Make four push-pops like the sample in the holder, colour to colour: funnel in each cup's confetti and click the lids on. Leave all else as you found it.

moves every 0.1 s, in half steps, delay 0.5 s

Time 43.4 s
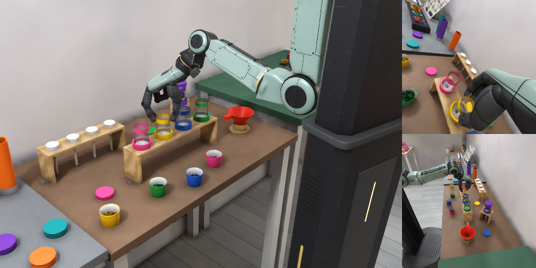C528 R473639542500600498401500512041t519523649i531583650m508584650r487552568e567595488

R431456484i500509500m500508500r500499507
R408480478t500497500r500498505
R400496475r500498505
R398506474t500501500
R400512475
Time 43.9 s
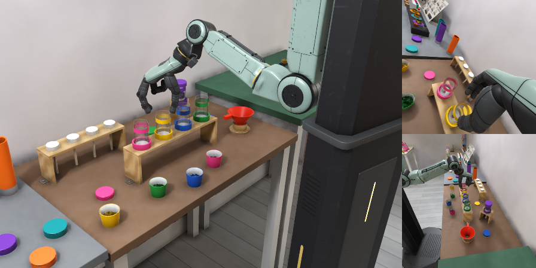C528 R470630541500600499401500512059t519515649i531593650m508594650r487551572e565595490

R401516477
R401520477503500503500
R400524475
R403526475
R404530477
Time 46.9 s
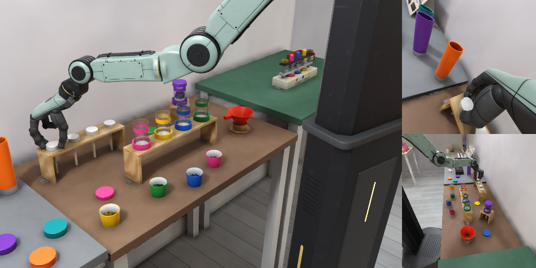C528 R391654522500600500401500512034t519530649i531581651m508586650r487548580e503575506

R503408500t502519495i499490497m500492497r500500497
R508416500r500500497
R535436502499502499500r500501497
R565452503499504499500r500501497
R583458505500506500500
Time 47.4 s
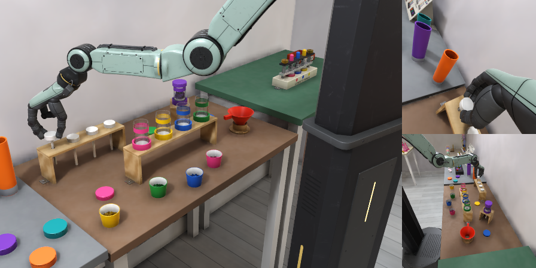C528 R391643522500600500401500512030t519530648i530579650m508580650r487548576e505577505

R593458506500508500500r500501497
R598460505500508497500
R595460505500506497500
R595462505500506497500r500502498
R598466505499506496500
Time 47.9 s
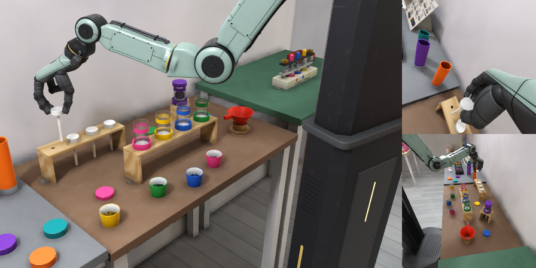C528 R401624523499600500401499514030t519531648i531579650m508580649r487549571e513582504

R598466505497508497500
R598468505499508499500
R598474505500506497500
R593482506500506497500
R572496505500506497500
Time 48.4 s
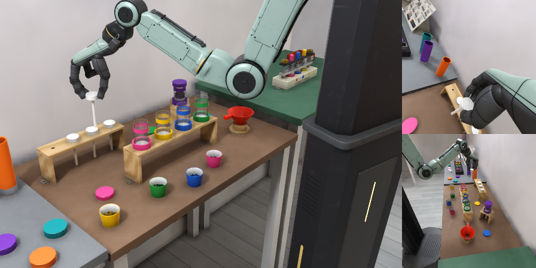C528 R428612524499600501402499521030t519531648i531579650m508580649r487551568e532591501

R545510503
R521512502
hold
hold
R500500500
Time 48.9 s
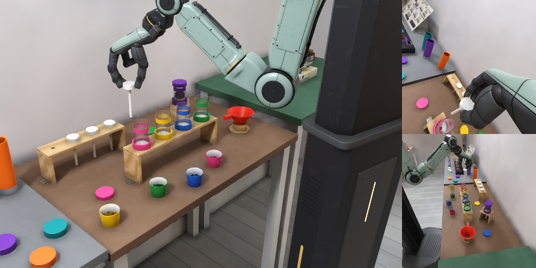C528 R454605525499600500404499528030t519531648i531579650m508580649r487552567e551595497

hold
hold
hold
R500516500
R501536499
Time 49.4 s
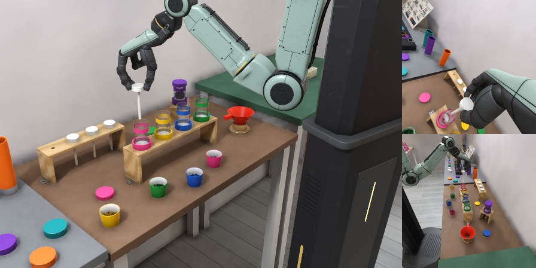C528 R458607526500600500404500528030t519531648i531579650m508580649r487552567e556595495

R503556497503500500500
R501568499
R503568500t501518495
R501560499501500501500
R501544499
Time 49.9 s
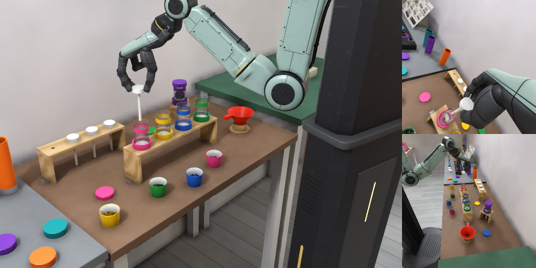C528 R458609526500600500404500528030t519531648i531579650m508580649r487552567e557595495

R500528500
R500520500
R500518500
R500518500
R500518500
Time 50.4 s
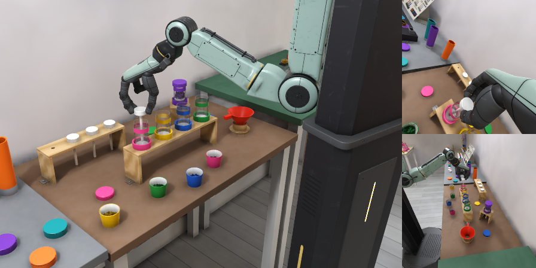C528 R459626525500600502404500528030t519531648i531579650m508580649r487552567e565595492

R501512499
hold
hold
hold
hold
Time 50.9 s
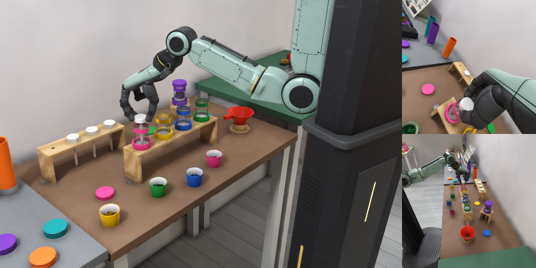C528 R458632525500600502404499528030t519530648i531579650m508580649r487552567e567595491

Rt501509498i499495499m500496499
R500502500t500501500i500499500m500499500
R500500500t500499500i500501500m500501500
Ri500501500
R499496501i500501500m500502500
R499488501t500499500i500502500
R499478501t500496500i500506500m500506500r500500501
R496472501497502500500t501491500i500511500m500509500r500498505
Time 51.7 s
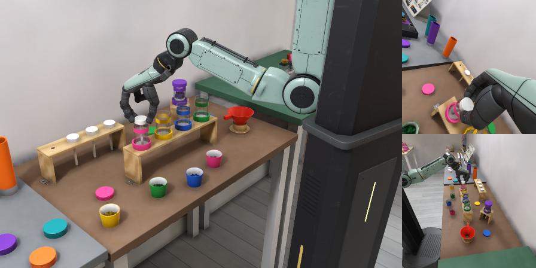C528 R459632525499600502404499528031t519529648i531579650m508580649r487552567e567595491

R487474504t501489500i500512500m500511500r500498506
R480480508499500499500t501489500i500512500m500511500r500499506
R467488512t500491500i500509500m500510500r500499506
R456496515i500506500r500499506
R459502512r500498505
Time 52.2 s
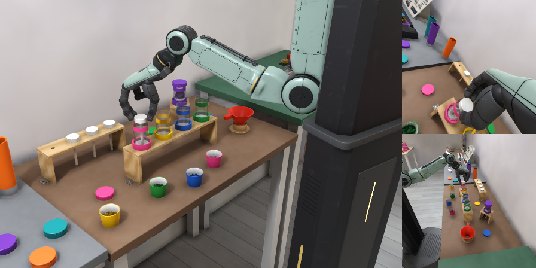C528 R458630526500600502404499528037t518527648i531583650m508584649r487552567e567595491

R470508510
R484514507
R494518503
R500530500
R500540500
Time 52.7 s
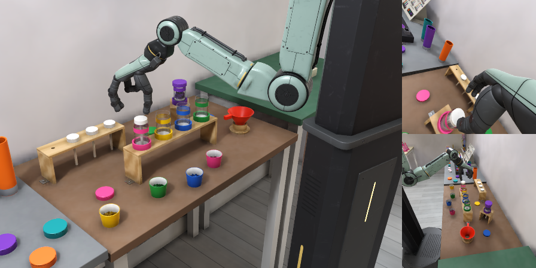C528 R451625528500600500404500529068t519512648i531600650m508600649r487549577e557595495

R500550500
R500558500
R500562500t500501501
R501562499
R503554500
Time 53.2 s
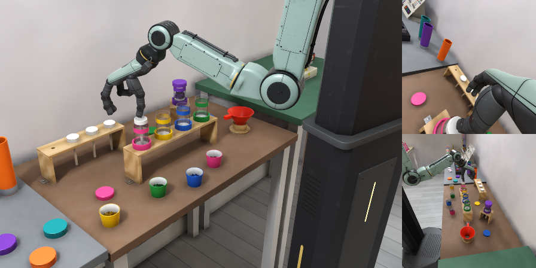C528 R447630530500600500404500529070t519511648i531600650m508601649r487548580e554595496

R503544500
R503526500t501501500
R504524499
Rt502502500
hold
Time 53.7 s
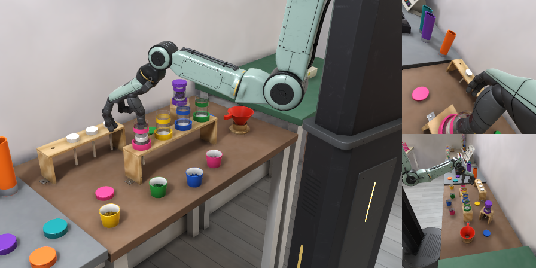C528 R446645530501600500404501529071t519511649i531600650m508601649r487548580e556595495

R504520499t502503500
R504504499t502504500
R504484499
R500448500t502502501
R499420499t500499500
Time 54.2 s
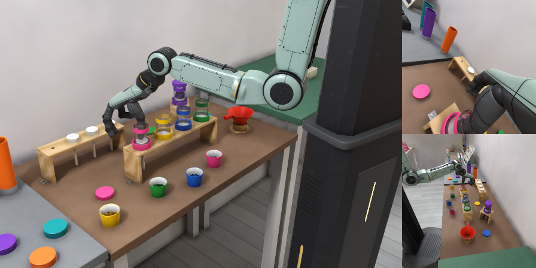C528 R446648530502600500404502529072t519510649i531600650m508601649r487548580e555595495

R490418501t499498500
R473434504
R442470507
R415504511
R407526513
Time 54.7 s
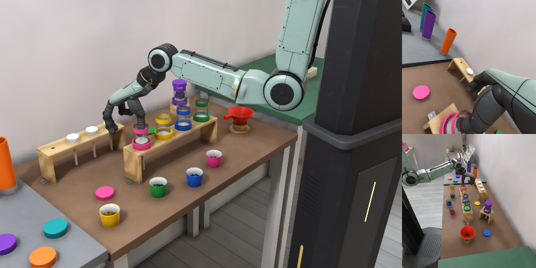C528 R446643530501600500404501529068t521513649i531600650m508601649r487548580e556595495

R411534512
R412538511
R415540511
R421544511
R429546508500500503500
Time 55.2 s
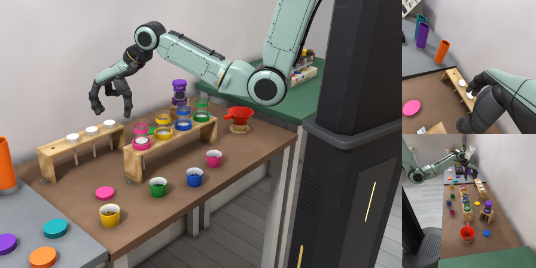C528 R435630531500600500404500529070t520512649i531600650m508601649r487548580e544593499

R450540507
R473528504
R490514501
hold
hold
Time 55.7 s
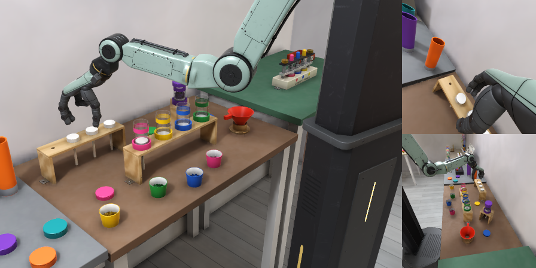C528 R410641534501600500404501529070t520512649i531601650m508601649r487548580e522586505

hold
hold
R500516500t500504500i500496500m500497500
R501530501t500507500i500493500m500493500
R501528501t500510500i500490500m500490500
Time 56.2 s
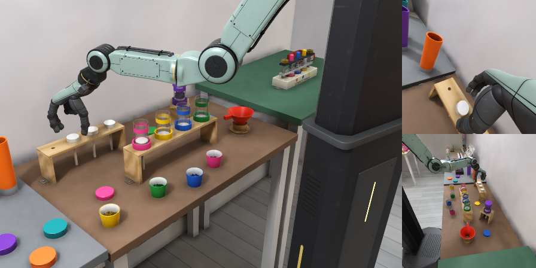C528 R403648535500600500404500529070t520512649i531601650m508601649r487548580e515583507

R499520501t500511500i500490500m500489500
Rt500510500i500489500m500489500
R500502500t500509500i500489500m500490500
Rt500509500i500490500m500490500
Rt500509500i500495500m500496500
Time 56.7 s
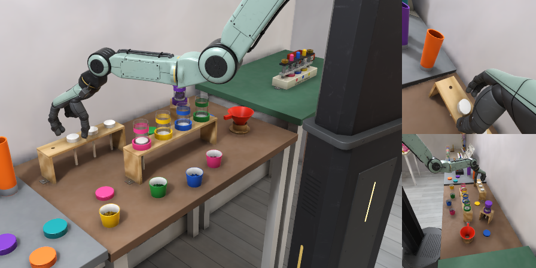C528 R403651535500600500404500529063t520515649i531597650m508598649r487548580e515583507

Rt500500499i500499500m500501500
R500500500t500507498i499496499m500498499r500501499
R500482500t501515496i499492497m500493497r500500496
R500458500t502520495i498490497m500490497
R500428500r500500496
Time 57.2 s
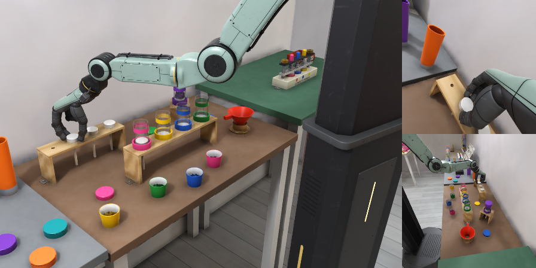C528 R403654535500600500404500529034t520528649i531580650m508581650r487548580e514582507

R503410500t502520495i499490497r500500497
R506410500r500500497
R516420502m499491497r500501497
R545434506i498490498r500501497
R576450509
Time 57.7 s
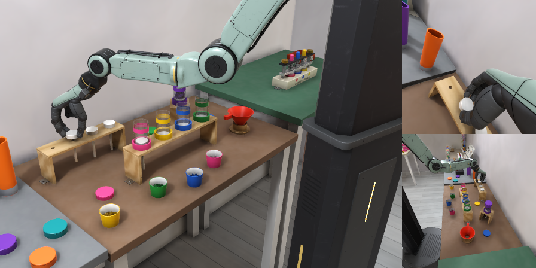C528 R403649535500600500404500529031t520530648i531579650m508580649r487548576e515583507

R593456509m500491497r500501497
R599458509
R599460509
R598462511r500501498
R598464511
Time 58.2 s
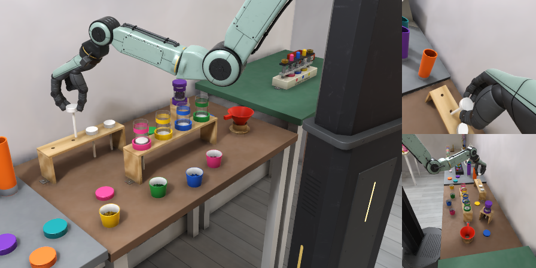C528 R408627536499600501404499529030t520530648i531579650m508580649r487549572e519585506

R600466511
R603468511
R603470511
R600476511
R592484511
